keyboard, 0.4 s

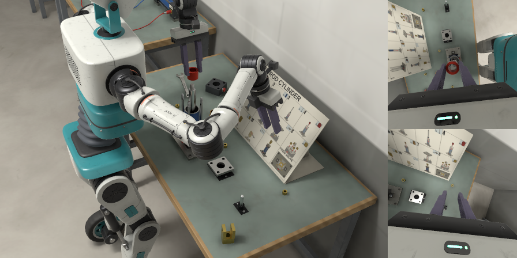R 267 971 1148, 34 94 2, 59 -19 -79, 36. L 4 920 1407, 9 98 -18, -89 0 -45, 41. Base. Camera 1278, 0 65 76, 100 -1 0

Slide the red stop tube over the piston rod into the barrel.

L> f12 s6 x11
